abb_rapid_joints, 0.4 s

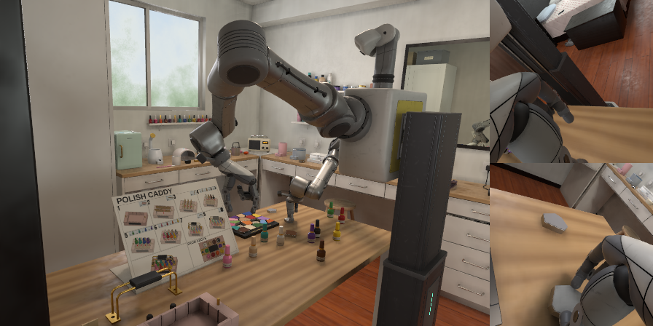R joints 55 36 -105 111 25 -97 151, 503 -151 13, 2 -2 -100, 70 -71 2, 19, tips 16 26 122, 17 75 124, 7 47 73, -11 45 64. L joints 49 113 -73 138 128 -72 -116, 248 434 263, -2 -2 -100, 76 65 -2, 33, tips 13 -17 134, 17 -85 136, 7 -47 80, -11 -43 71. Torso joints 849. Base. Camera -408 1081 579, 70 -69 -19, -70 -71 3
T_ROB_R: MoveAbsJ [54.7,35.8,-104.7,111.2,25.1,-97.0,150.7], vmax, fine, tool0;
T_ROB_R: g_MoveTo 18.7;
T_ROB_R: Set_thumb [15.6,26.0,122.5];
T_ROB_R: Set_index [17.3,74.6,123.7];
T_ROB_R: Set_middle [7.0,47.2,72.9];
T_ROB_R: Set_ring [-10.8,45.0,64.5];
T_ROB_L: MoveAbsJ [48.8,113.0,-72.7,138.1,128.2,-72.0,-116.4], vmax, fine, tool0;
T_ROB_L: g_MoveTo 33.2;
T_ROB_L: Set_thumb [13.0,-16.9,134.3];
T_ROB_L: Set_index [16.8,-85.3,136.1];
T_ROB_L: Set_middle [7.0,-47.3,80.4];
T_ROB_L: Set_ring [-10.7,-43.0,70.9];
Set_torso [848.6];
Set_base [0.0,0.0,0.0];

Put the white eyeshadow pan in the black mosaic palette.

T_ROB_R: MoveAbsJ [56.9,36.6,-103.5,115.2,26.4,-99.2,149.1], vmax, fine, tool0;
T_ROB_R: g_MoveTo 4.1;
T_ROB_R: Set_thumb [16.6,39.6,118.5];
T_ROB_R: Set_index [19.4,62.0,119.2];
T_ROB_R: Set_middle [7.0,48.2,70.3];
T_ROB_R: Set_ring [-10.9,45.5,61.5];
T_ROB_L: MoveAbsJ [48.8,113.0,-72.7,138.0,128.3,-72.1,-116.6], vmax, fine, tool0;
T_ROB_L: g_MoveTo 33.6;
T_ROB_L: Set_thumb [13.2,-16.9,134.3];
T_ROB_L: Set_index [16.9,-85.4,136.1];
T_ROB_L: Set_middle [7.0,-47.4,80.5];
T_ROB_L: Set_ring [-10.7,-43.2,70.6];
